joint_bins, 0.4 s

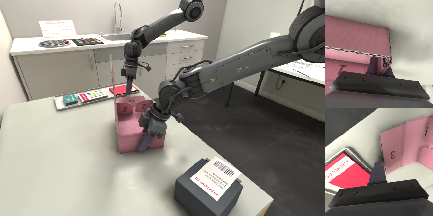R joints -7 23 -3 72 -48 -38 47, 353 -307 36, 17 26 -95, -3 97 26, 0. L joints -13 2 -34 75 26 -39 14, 334 86 21, 43 2 -90, -3 100 0, 12. Torso joints 733. Base. Camera 379 541 441, -21 -83 -51, -98 22 4

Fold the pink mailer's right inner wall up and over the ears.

129 126 125 122 134 131 123 0 128 128 128 128 128 128 128 0 128 128 128 128
